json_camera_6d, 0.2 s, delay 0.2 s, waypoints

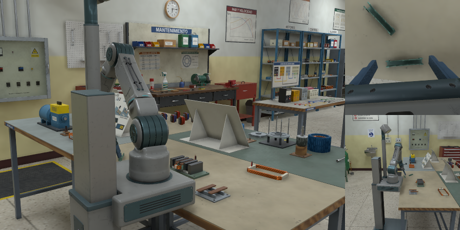R -306 189 1710, 23 86 45, 79 11 -61, 110. Base. Camera 1412, 1 -98 -17
{"arm": {"position": [-0.306, 0.189, 1.710], "rotation": [0.574, -0.498, 0.650, 0.785, 0.110, -0.609], "gripper": 0.110}, "base": [0.000, 0.000, 0.000]}

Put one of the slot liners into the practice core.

{"arm": {"position": [-0.306, 0.206, 1.711], "rotation": [0.561, -0.503, 0.658, 0.793, 0.099, -0.601], "gripper": 0.110}, "base": [0.000, 0.000, 0.001]}
